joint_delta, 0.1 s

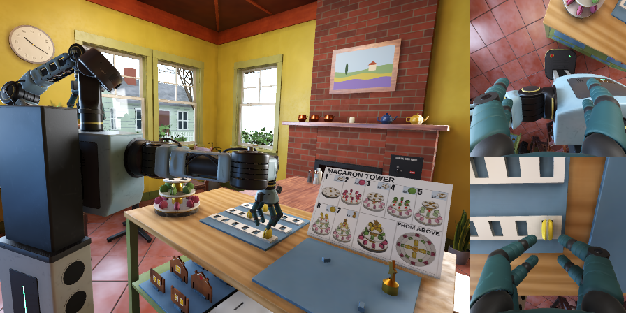R joints 85 101 -91 109 -91 84 -59, 351 -493 80, 0 0 -100, -37 -93 0, 31, tips 19 -24 131, 19 23 131, -19 23 131, -19 -23 131. L joints 169 53 -98 115 -19 115 -13, 179 181 453, 0 0 -100, 0 -100 0, 112, tips 19 66 131, 19 -66 131, -19 -66 131, -19 66 131. Torso joints 626. Base. Camera -514 -678 451, 93 34 -14, 35 -94 3

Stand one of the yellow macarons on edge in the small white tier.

R491497489498495481496501t500500500i500500500m500500500r500500500 B500500500
